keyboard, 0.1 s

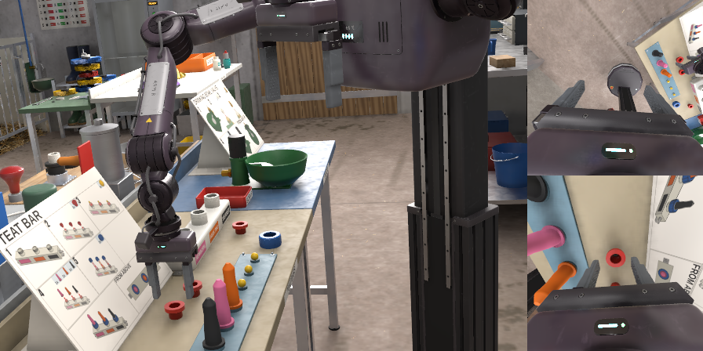R -233 583 1236, 1 100 0, -98 1 19, 58. L 37 157 911, 0 100 0, -64 0 77, 110. Base. Camera 639, -3 28 96, 100 9 0

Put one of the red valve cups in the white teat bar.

R> f6
